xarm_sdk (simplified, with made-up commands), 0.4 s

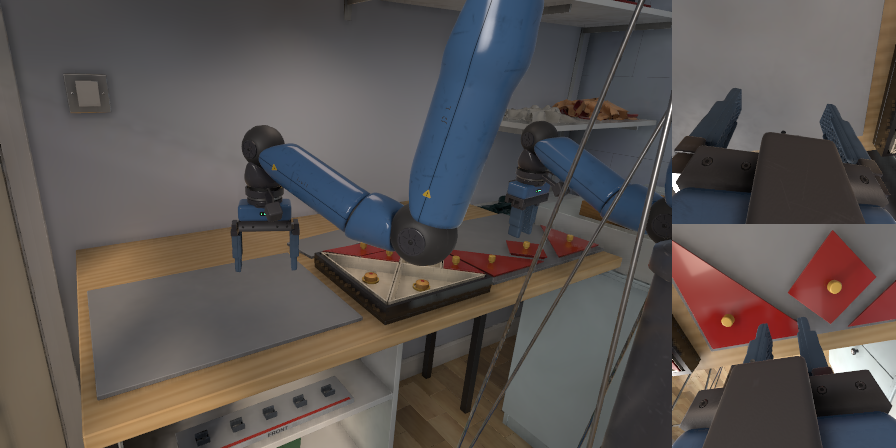R 410 -160 90, 7 -3 -100, 27 -96 5, 32. L 358 461 87, 0 0 -100, -15 -99 0, 94. Base. Camera -404 554 438, 90 -27 -33, -28 -96 3
right.set_servo_cartesian([410.5, -160.0, 90.4, 177.1, -3.1, 15.7])
right.set_gripper_position(289)
left.set_servo_cartesian([358.3, 461.4, 86.6, -180.0, 0.0, -8.5])
left.set_gripper_position(850)
base.move(0.0, 0.0, 0.0)

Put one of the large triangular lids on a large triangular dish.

right.set_servo_cartesian([441.7, -273.4, 89.8, 177.1, -6.5, -7.8])
left.set_servo_cartesian([358.4, 461.2, 86.6, -179.8, -0.1, -8.5])
